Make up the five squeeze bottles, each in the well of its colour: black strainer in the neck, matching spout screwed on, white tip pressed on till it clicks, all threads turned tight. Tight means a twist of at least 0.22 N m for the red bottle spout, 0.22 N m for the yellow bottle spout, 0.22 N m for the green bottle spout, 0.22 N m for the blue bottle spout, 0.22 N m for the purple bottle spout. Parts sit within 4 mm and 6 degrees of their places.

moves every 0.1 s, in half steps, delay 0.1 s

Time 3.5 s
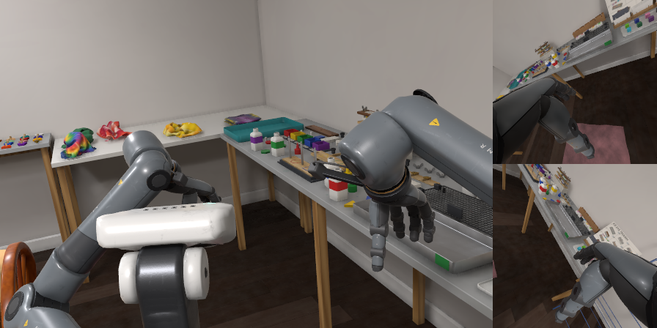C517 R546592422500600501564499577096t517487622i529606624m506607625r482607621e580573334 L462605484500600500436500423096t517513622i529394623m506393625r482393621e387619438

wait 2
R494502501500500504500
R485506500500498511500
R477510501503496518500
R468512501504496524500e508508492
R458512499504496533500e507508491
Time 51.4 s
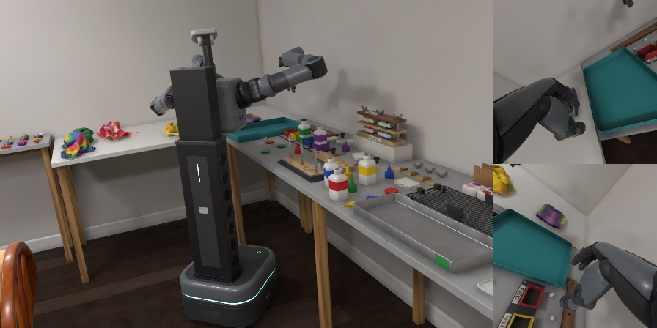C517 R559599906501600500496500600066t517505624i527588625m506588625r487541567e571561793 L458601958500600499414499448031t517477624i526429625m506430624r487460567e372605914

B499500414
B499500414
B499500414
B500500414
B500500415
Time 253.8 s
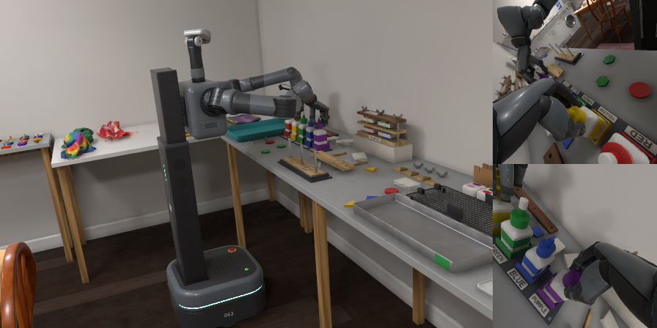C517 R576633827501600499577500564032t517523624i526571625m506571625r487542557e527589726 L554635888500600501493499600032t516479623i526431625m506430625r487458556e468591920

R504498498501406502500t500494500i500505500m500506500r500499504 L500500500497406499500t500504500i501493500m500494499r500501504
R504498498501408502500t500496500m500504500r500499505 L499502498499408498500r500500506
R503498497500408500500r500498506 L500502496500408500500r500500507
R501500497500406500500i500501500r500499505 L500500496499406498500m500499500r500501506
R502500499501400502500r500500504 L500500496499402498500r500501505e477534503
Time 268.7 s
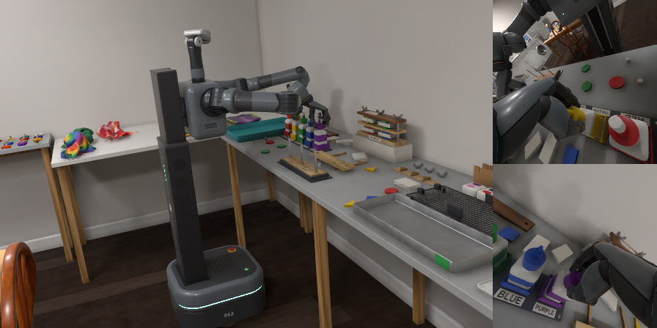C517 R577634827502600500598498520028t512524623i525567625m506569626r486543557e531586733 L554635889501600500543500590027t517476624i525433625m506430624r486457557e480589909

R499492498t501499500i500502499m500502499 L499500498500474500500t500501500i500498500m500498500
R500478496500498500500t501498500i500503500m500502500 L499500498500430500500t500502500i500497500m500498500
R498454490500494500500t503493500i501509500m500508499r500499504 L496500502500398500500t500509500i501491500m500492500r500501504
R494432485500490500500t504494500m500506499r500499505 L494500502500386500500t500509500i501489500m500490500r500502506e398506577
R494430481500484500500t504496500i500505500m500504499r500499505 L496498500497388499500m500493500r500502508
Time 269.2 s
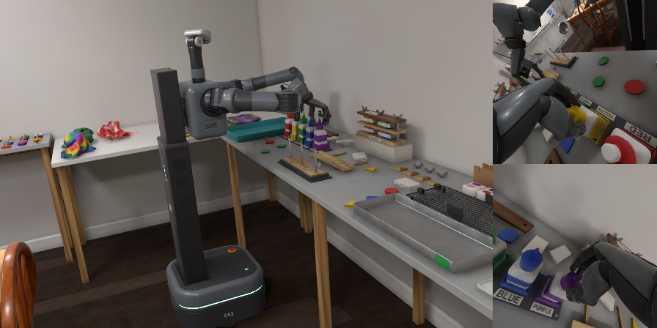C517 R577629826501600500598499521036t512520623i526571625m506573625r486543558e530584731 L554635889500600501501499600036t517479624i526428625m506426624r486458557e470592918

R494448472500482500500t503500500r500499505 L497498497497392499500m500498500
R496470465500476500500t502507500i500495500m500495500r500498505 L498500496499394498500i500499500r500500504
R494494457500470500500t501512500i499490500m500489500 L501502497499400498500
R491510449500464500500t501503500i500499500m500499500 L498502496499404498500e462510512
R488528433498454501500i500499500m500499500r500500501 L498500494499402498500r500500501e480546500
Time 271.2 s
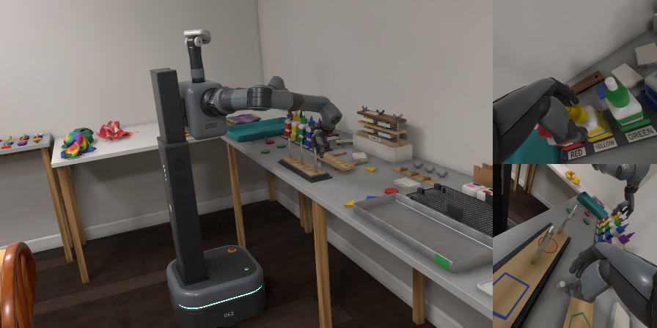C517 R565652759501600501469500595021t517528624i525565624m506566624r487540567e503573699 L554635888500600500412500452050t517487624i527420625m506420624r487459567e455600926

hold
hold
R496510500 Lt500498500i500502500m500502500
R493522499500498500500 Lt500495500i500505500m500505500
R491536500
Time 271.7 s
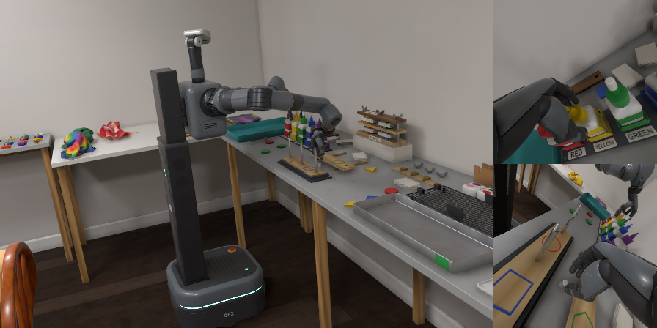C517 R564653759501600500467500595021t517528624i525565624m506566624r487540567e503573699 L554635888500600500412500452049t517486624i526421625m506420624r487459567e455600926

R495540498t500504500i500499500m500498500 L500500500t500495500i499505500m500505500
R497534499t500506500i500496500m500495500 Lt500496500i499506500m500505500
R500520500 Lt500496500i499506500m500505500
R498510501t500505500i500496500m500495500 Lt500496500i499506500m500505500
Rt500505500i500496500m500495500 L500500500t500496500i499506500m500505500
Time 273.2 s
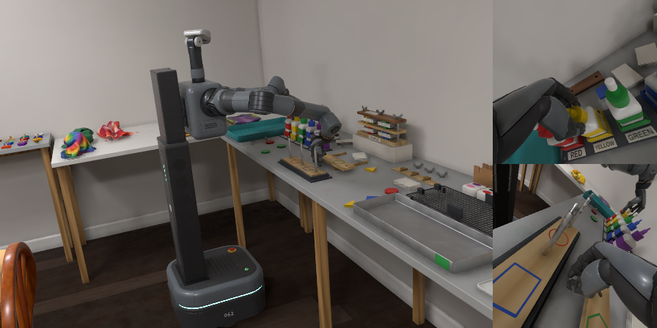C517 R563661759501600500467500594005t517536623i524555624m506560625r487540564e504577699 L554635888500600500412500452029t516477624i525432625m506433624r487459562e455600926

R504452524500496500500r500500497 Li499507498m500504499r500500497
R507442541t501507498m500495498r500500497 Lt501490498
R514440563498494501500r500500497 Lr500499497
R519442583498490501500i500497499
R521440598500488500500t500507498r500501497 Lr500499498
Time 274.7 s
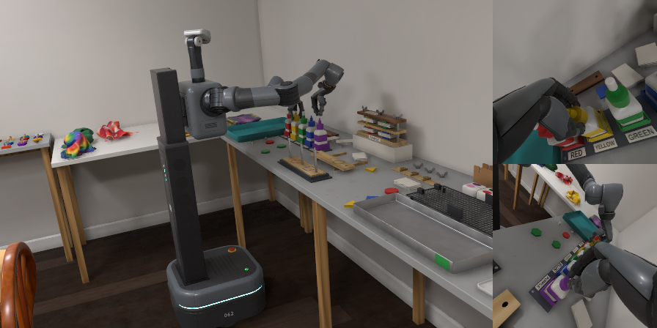C517 R576617822501600499445501584003t517537623i524554624m506560625r486543556e533578738 L554635888500600500412500452028t516477624i525432625m506433624r486457557e455600926

R507502527500498500500
R504502514
hold
hold
hold
L500500500500520500500t503481495i499512497m500508497r500500501
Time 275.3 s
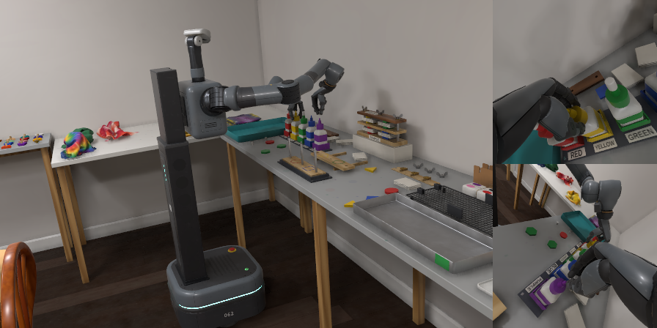C517 R578617827501600499444501583003t517537623i524554624m506560625r486543556e535577745 L554635888500600500412500452028t516477624i525432625m506433624r486457557e455600926

L498500501500540500500t504471491i499517495m500513495
L498500501500548500500t504468489i499518494m500514494
L498500501500550500500r500500499
L498500501500550500500t501469489i498519494
L498500501500548500500
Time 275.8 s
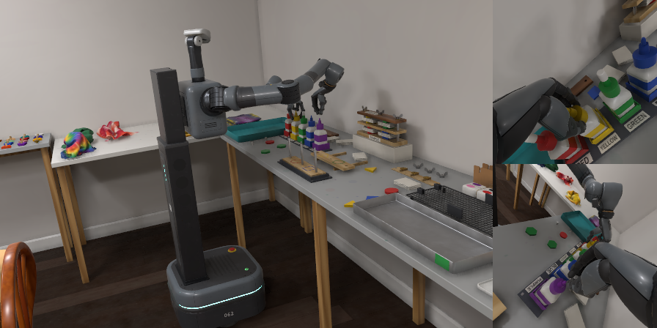C517 R578617827501600500444501583003t517537623i524554624m506560625r486543556e535578745 L554636888500600500401500487026t520476623i525432625m506434624r486457557e449597929

L497500499499548498500
L497500499498548501500
L497498499498538501500t496470490
L497498499500526500500
L499500498500520500500
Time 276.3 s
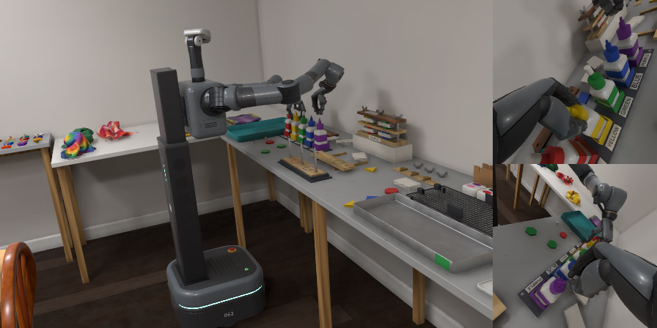C517 R578617827501600500444501583003t517537623i524554624m506560625r486543556e535578745 L554635888500600499402501522026t522475623i525431625m506435624r486457556e447595930

L499498498500496500500t493471490
L497498499
L497498499500498500500
hold
Lt493470489
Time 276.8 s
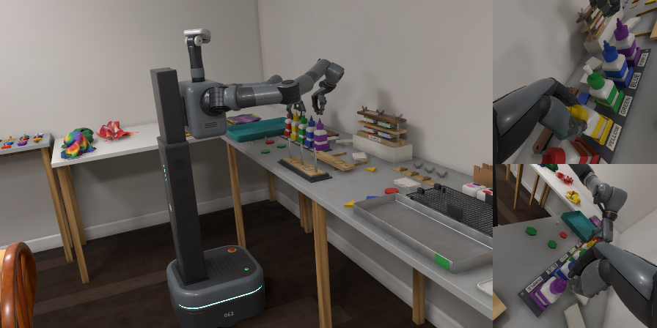C517 R578617827501600500444501583003t517537623i524554624m506560625r486543556e535578745 L554635888501600500403501523026t521475623i526431625m506434624r486457556e446595930

R497500499 Lt495478493i499516496m500510496
R493502494 Lt498492498i500505499m500503499
R489506490502500499500 Lt500501500i500499500m500499500
R492514492 Lt500501500i500499500
R497522497 L497496499t500502500i500499500m500498500
R498524501t499508497 L497484499500504500500t500502500i500499500m500498500
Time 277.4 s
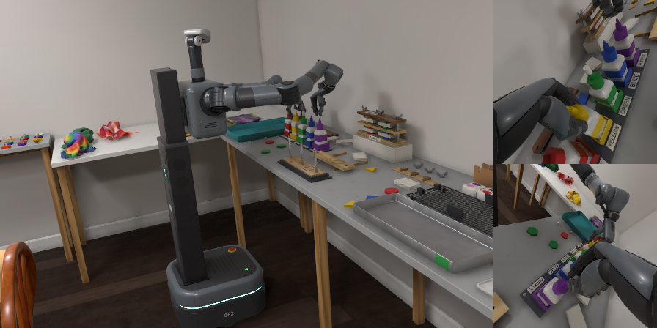C517 R576619826501600500444500583003t517537623i524554624m506560625r486543556e534578743 L554635888501600500403501523030t522477624i526429626m506433624r486457556e446595930

R500524500 L496468500500506500500t499505500i500495500m500494500r500501502
R500520500 L489442500500510500500t497507500i501493499m500491500r500501505
R499518498 L482426499500514500500t496505500i500495499m500493500r500501505
L480434498500516500500t496502500i500499499r500501505
Ri500499500m500493497 L477456497501520502500t497495500i500504500m500503500r500501506
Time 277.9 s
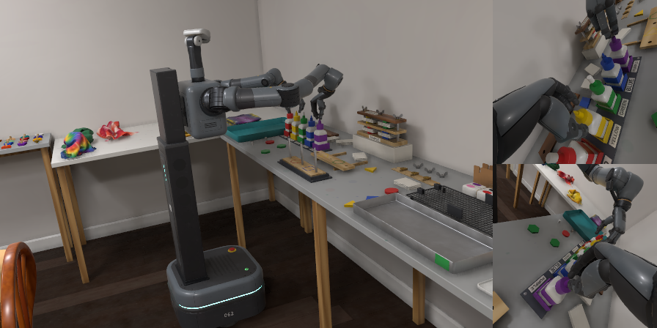C517 R576623826502600501444500583002t516537623i524552624m506559624r486543556e534581742 L550622888502600500405502532044t519484624i526422625m506424624r487459561e445588931

L464480498501532502500t499490500i499510500m500510500
L448502496501544502500t500497500i500501500m500501500
L435526496500554500500t500493499i500502499m500502499r500500499
L426544495498562501500t500497500i500504500m500503500r500500501
L421556495499568503500i500504500m500504500
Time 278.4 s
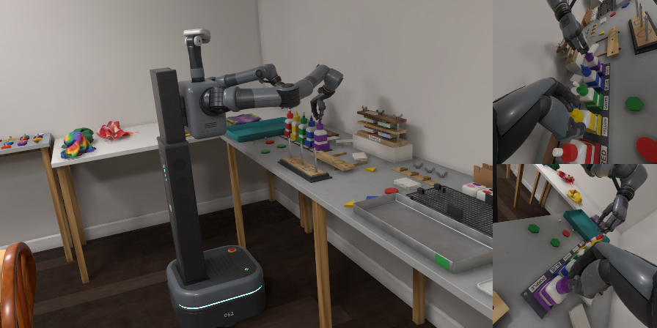C517 R576624826501600501444500583002t516537623i524552624m506559624r486543556e534581742 L539620887501600500420501560033t517478624i526427624m506428624r487460566e437586933

L419558494501570502500t500497500i500503500m500504500
L416560493501570502500t500499500m500501500e470506502
L416560493501570502500t500496499i500502500m500502500r500500499
Rt501509498i500501500 L416560493501570502500t500499500i500501500r500500499
L418560492499570503500i500500501m500501500
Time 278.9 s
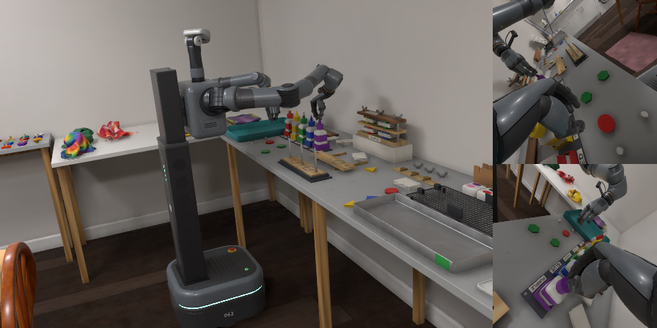C517 R576624826501600501444500583002t516537623i524552624m506559624r486543556e534581742 L517635885502600500471501596024t517473623i525432624m506433624r487460567e428588934

L419560494500568504500t500496499i500502499m500502499r500500499
L421556493502566504500t500501500i500501500m500500501r500500501
L432548495501556502500t500496499i500502499m500502499r500500499
L447540494501544502500t500494499i500503500m500503499r500500497
L463528496501532502500t500501501i500501501m500500501r500500501
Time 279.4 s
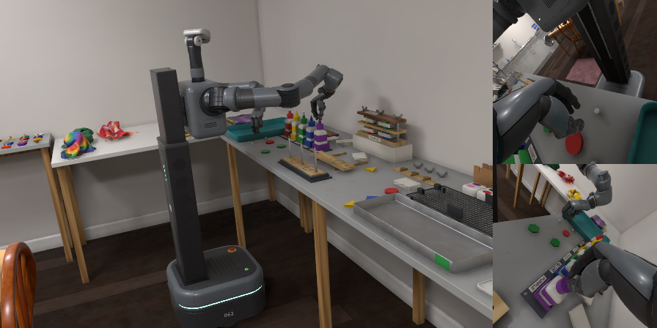C517 R576624826501600501444500583002t517537623i524553624m506559624r486543556e534581742 L496649883501600499529501596020t517471623i525434624m506434625r487460566e424592934

L478516499501520502500t500501500i500499500m500500501r500500501
L491508500t500505501i500499500m500498501r500500502
Lr500500501
L500500500500500500500
hold
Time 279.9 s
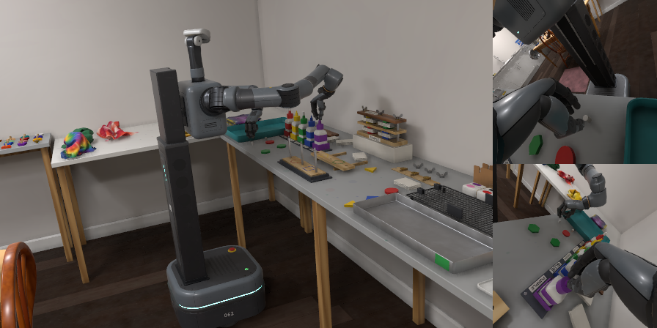C517 R576624826502600501444500583002t517537623i524553624m506559624r486543556e534581742 L491653882500600499545501589020t517471623i525434624m506435625r487460566e423594934

Rt500507498i500499500m500495498 L501502502
R502504499t500502499m500498499 L497512503
R502502499t500499500i500501500m500501500 L493522505
R502500499t500498500i500502500m500501500 L493534505e496502500
Rt500498500i500503500m500502500 L495540504t500498500i500502500m500503500
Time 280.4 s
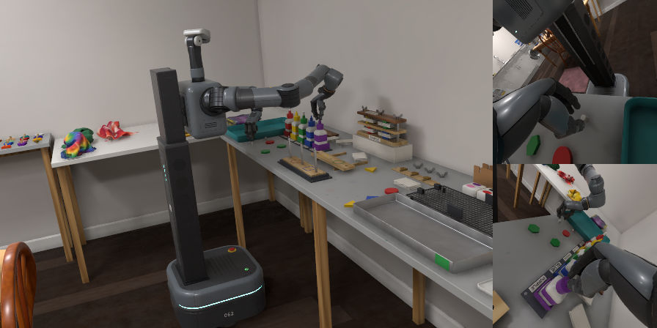C517 R576623826501600501444500583003t517537623i524553624m506560624r486543556e534581742 L490655883501600499545501589021t517472623i525434624m506434625r487460567e423594933

Rt500498500i500503500m500502500 L498532501t500496500i500504500m500505500
R500498500t500494500i501508500m500506500r500499502 L497522499m500505500
R500486500t500494500i501508500m500506500r500499505 Lt500496500i500504500m500505500
R500472500t500503501i500499501m500498501r500498510 Lt500496500i500504500m500505500
R499464503t500505500i500498501m500496501 L500500500i500504500m500505500
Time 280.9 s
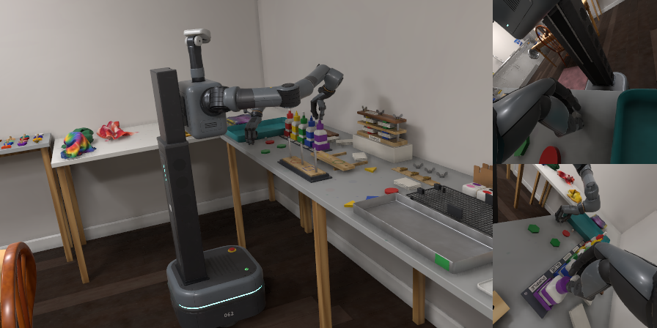C517 R576623826501600500444500583016t517531623i525561624m506566624r487542558e534580742 L489663883500600499545501589013t517468623i525438624m506440625r487460567e422596933

R498466505i500496500 Lt500499500i500504500m500506499
R498480505498500501500t500507500i499494500m500494500 Lt500501500i500504500m500500499
Rt500505500m500494500 Li500504500
R500500500i499495500m500494500 Li500504500
Rt500504499i500496499m500494499 Li500505500
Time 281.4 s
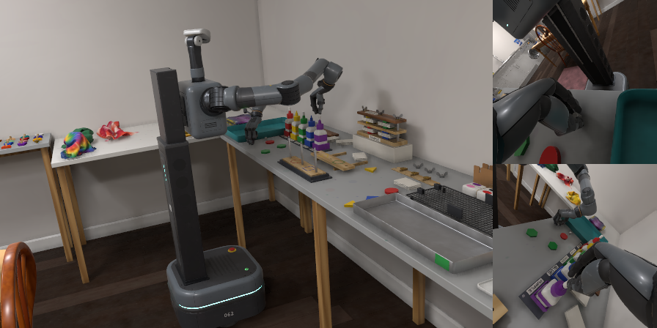C517 R576616827501600499444501583000t517539624i524554625m506558625r487540566e534578744 L489663883500600499545501589009t517468624i524444625m506442624r487460567e422596933

Rt500502499i500498499 Lt500496499i500501500m500502500
Rt500505499i500497499m500498499 L500498500t500492498i500501499m500503499r500500497
Rt501508497i500495498m500498498r500500497 L504486500500498500500t500493498i500500499m500502499
Rt500504499i500497499m500500499 L513470501i500502499m500503499r500500497
Rr500500497 L525454502500494500500t501494499i500503499m500504499r500500497
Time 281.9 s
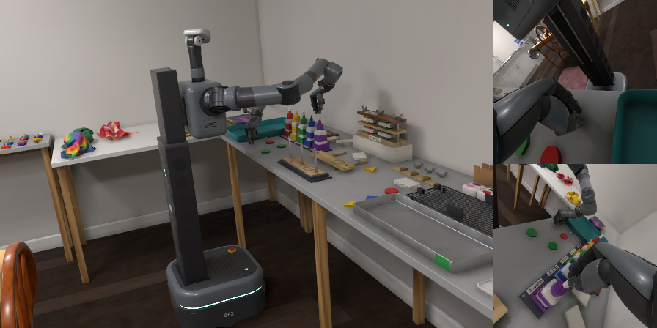C517 R576616827501600499444501583000t517542623i524553625m506553624r487540566e534578744 L489661883500600499544501590006t517466623i524445625m506442624r487460565e422596933

Ri500497499r500500497 L538442503500490500500t501493499i500504499r500500497
L561440504500486500500r500500497
Rr500501498 L579442505500482500500m500504498r500500497
L594440505500480500500
L601436506500478500500
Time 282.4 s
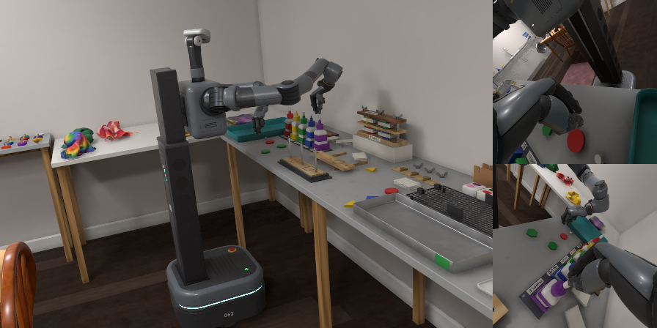C517 R576616827501600499444501583000t516542623i524553625m506553623r487541562e534578744 L502647885500600499535500594005t517466624i524445625m506442625r487460560e431595933

L604434507500476500500r500499498
L603432506500476500500t501492497i500504498m500505498e581484480
L603430506500476500500t501491497i500505498
L601432506501476497500t501490497r500499499
L594438505501478497500m500506497r500499499
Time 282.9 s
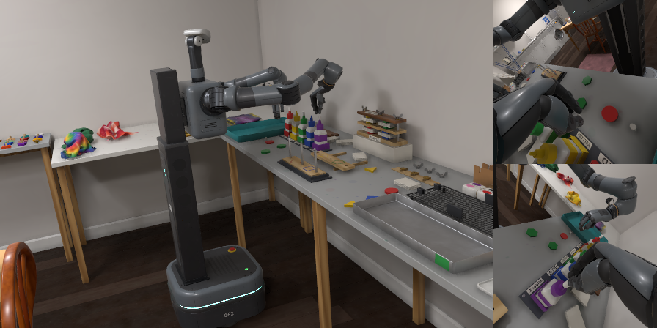C517 R576616827501600499444501583000t516542623i524553625m506553623r487541561e534578744 L533627887499600500512501599005t517465623i524446624m506443625r487459558e456593927

L583446505501480497500
L570466507502484499500r500499499
L559486505502486499500
L543500503499490498500
L528506503499494498500
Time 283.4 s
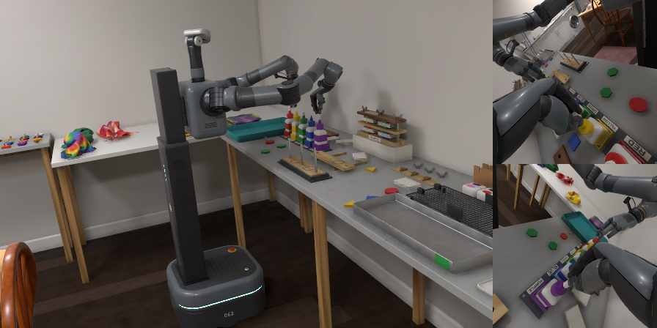C517 R576616827501600499444501583000t516542623i524553625m506553623r487541561e534578744 L551618888499600500497500600004t517465623i524445624m506443624r486457556e469589920

L512504503t500492498m500505498
Lt500494498i500503499m500504498
L500500500
hold
hold
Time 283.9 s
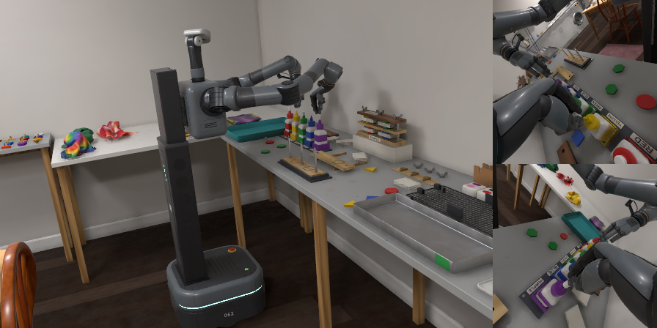C517 R576616827501600499444501583000t516542623i524553625m506553623r487541561e534578744 L555619889500600500495500600005t517466623i524445624m506443624r486457556e472588918

R500506500
R500510500
R500516500e497500497
R500520500
R500522500
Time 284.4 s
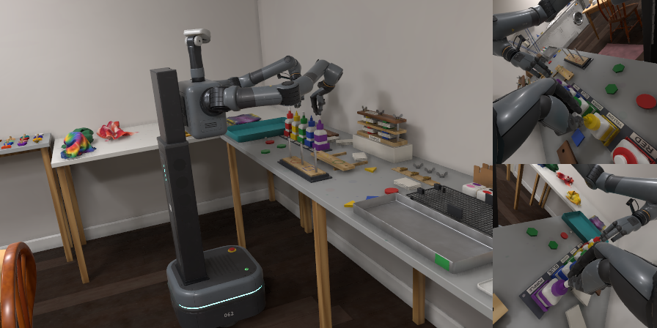C517 R576618827501600499444501583000t516542623i524553625m506553623r487541561e534578744 L555619889500600500495500600005t517466623i524445624m506443624r486457556e471588918

R499526498t501505499i500495499m500500501
R499534498t502511496i499493498m500497500
R502540499t502515494i499491497m500496499r500501498
R502538499i499491496
Rm500497499r500501497
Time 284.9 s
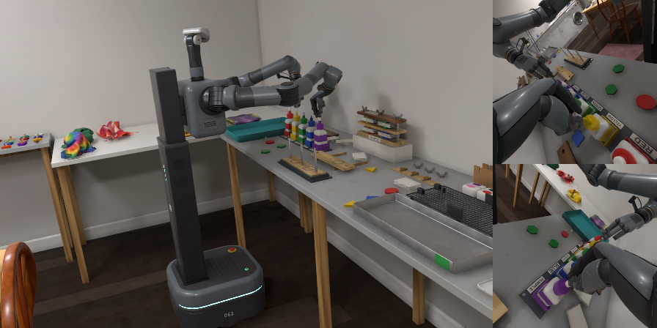C517 R576620827502600500444501583000t516542623i524551625m506551622r487542561e534579743 L555618888501600500495500600005t517466623i524445624m506443624r486457556e471588918

hold
hold
R501510502t503513495i499493497m500498500r500500498 L498506501500498500500
R500488500500500504500t503512496 L491512500
R499480494501510502500t502511496m500499500 L494518501
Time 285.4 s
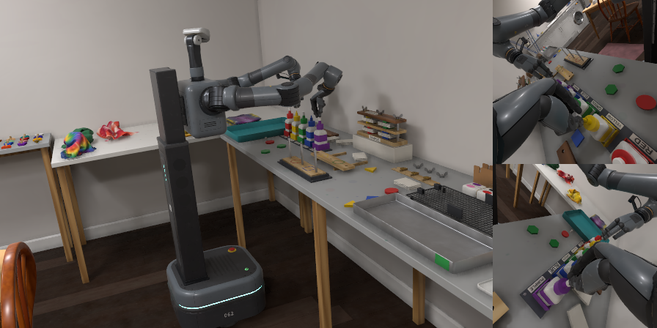C517 R576620826502600500444501583000t516543623i524552625m506551622r486543557e534579743 L554619888501600500494500600005t517466623i524445624m506443624r486457556e471588918

R498476479500524500500t502510497i499494498 L496520500
R494470457500548500500t501500499i500503500m500507501r500499502 L497520497
R492460440500568500500t501480502i502519502m500522503r500499505e458464398 L498522496
R492456431502580499500t501467501i503529500m500528502r500500507e441450388 L499524498
R492456427503586501500t500468501i502524500m500527501r500500507e431452397 L502520499t500492498i500504499
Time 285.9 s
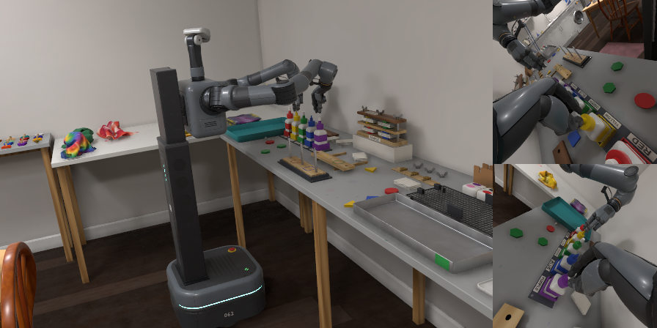C517 R575612817502600499481501598011t517535624i525561626m506564625r487541559e529575728 L553624888501600500494500600005t517466623i524446624m506444623r486457556e469591919

R491454430501588502500i502518498r500499505e427454412 L501512502t500493498i500503499
R491456434501584502500i501508499r500498504e428456429 Lt500492498i500504499
R493462444501572502500r500499502e439462450 L501510502t501491497i500504498
R496470456501558502500 L501510502500500500500t501490497m500504499
R500480470500540500500
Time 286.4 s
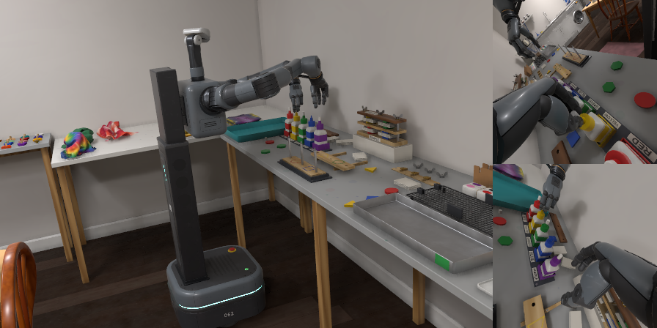C517 R573601799501600500552500585060t516509624i527584625m506585625r487540566e511563706 L553625888501600500494500600004t517466623i524446624m506444623r486457556e469591919

R501488482500524500500
R501496493500512500500
hold
hold
hold
hold
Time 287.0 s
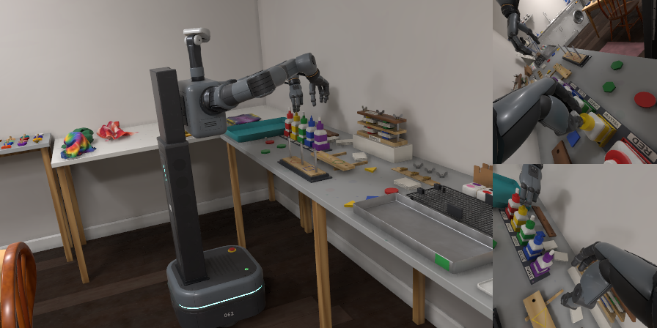C517 R572599796501600500566499575060t516508624i527584625m506585625r487540567e506560703 L553625888501600500494500600004t517466623i524446624m506444624r486457556e468591919

hold
R503502501
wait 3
L503506501t500495499i500502499m500502499
L503502501t501500500i500501500m500501500
Lt500501500i500499500m500499500
L500502500t500502500i500498500m500498500
Lt500502500i500497500m500497500
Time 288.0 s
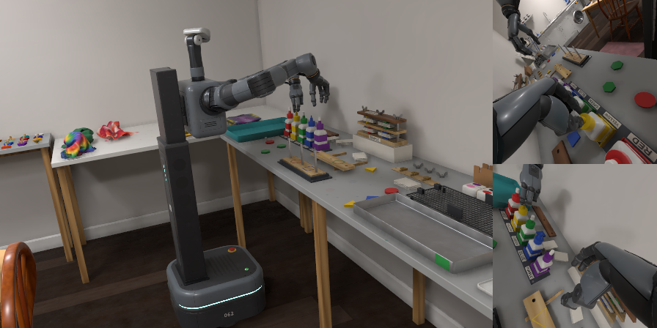C517 R573599796501600500566499575060t516508624i527584625m506585625r487540567e506560703 L553625888501600500494500600007t517467623i524445624m506444624r486457556e469591919

L501498502t500502500i500497500m500497500
L500486500t500505500i501493500m500494500r500501504
R500500500 L500472500t500497500i500501500m500501501r500503510
L499464498t500495500i500503500m500503501
L499468498i500503500m500504500
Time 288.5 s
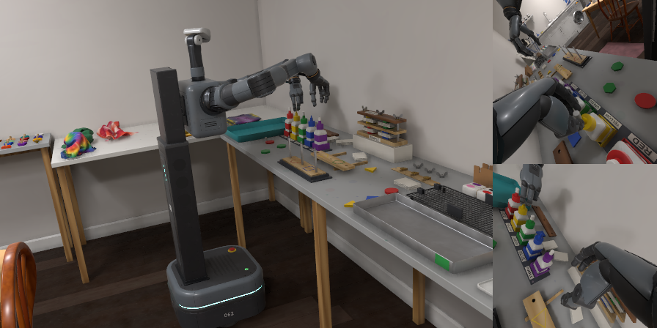C517 R573599796501600500566499575060t516508624i527584625m506585625r487540567e506560703 L554622888501600500494500600015t517471623i525439624m506438624r487459560e469590919

L499480498t500495500i500504500m500505500
Lt500496500i500504500m500505500
Lt500496500
Lt500496500i500504500m500504500
Lt500496500
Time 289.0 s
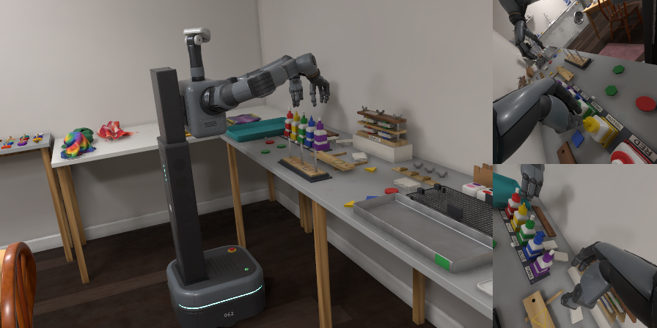C517 R573599796501600500566499575060t516508624i527584625m506585625r487540567e506560703 L553618888501600500494500600000t517463623i524446624m506446625r487460566e469589919

Lt500496500
Lt500496499i500502499m500502499
Lt500492497i500505498m500504498r500499498
Lt500495498i500504499m500503499r500500497
Lt500497499i500503500m500502500
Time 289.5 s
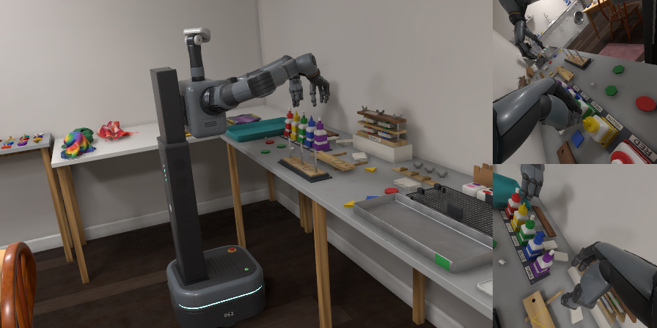C517 R573599796501600500566499575060t516508624i527584625m506585625r487540567e506560703 L553618888501600500494500600000t517459623i524448624m506449624r487460566e469589919

Lr500500497
Li500503499
Lm500501499r500499498
hold
Lt501496499
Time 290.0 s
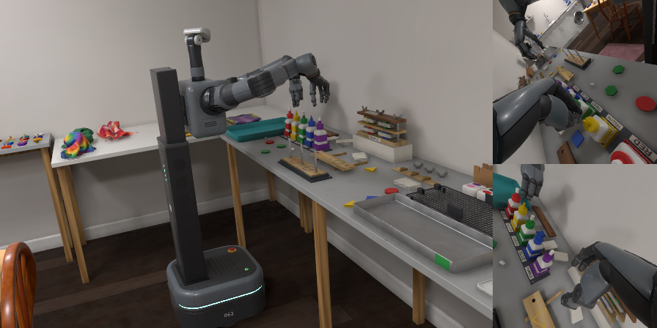C517 R573599796501600500566499575060t516508624i527584625m506585625r487540567e506560703 L553618888501600500494500600000t516460623i524448625m506450624r487459562e469589919

hold
hold
hold
hold
Lt500498499i500499500
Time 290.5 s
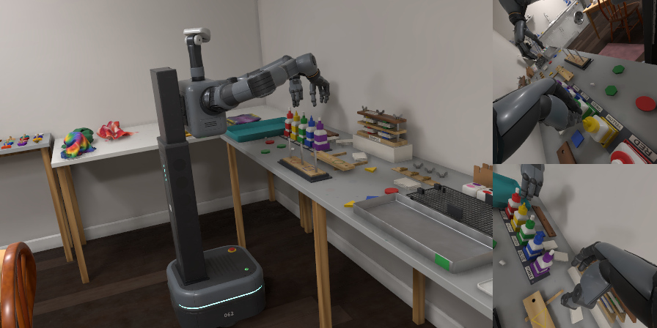C517 R573599796501600500566499575060t516508624i527584625m506585625r487540567e506560703 L553618888501600500494500600000t517460624i524448625m506450624r487459561e469589919

Lt500509502i501486503m500506493
Lt500522503i503468503m500512476r500500502
Lt499539502i505454500m500509460r500501504
Lt500543498m500501462r500501505
Lt501532496i503475495m500496477
